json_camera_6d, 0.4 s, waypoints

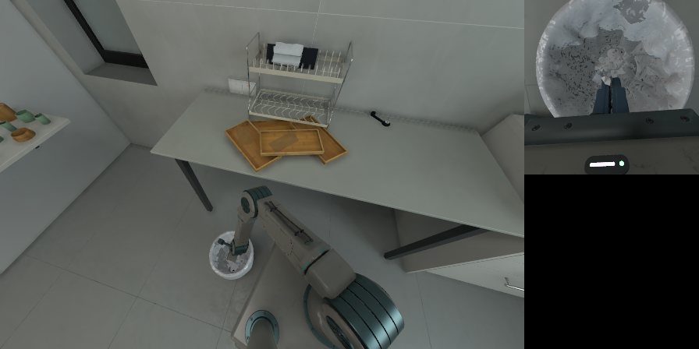R -179 452 1021, -31 49 82, 24 -79 56, 2. Base. Head 29 55. Camera 1414, 0 -58 -82
{"arm": {"position": [-0.179, 0.452, 1.021], "rotation": [-0.921, -0.368, -0.127, 0.239, -0.793, 0.560], "gripper": 0.002}, "base": [0.000, 0.000, 0.000], "head": [0.504, 0.956]}

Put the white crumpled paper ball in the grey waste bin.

{"arm": {"position": [-0.179, 0.452, 1.021], "rotation": [-0.923, -0.362, -0.132, 0.231, -0.795, 0.561], "gripper": 0.042}, "base": [0.000, 0.000, 0.000], "head": [0.502, 0.956]}
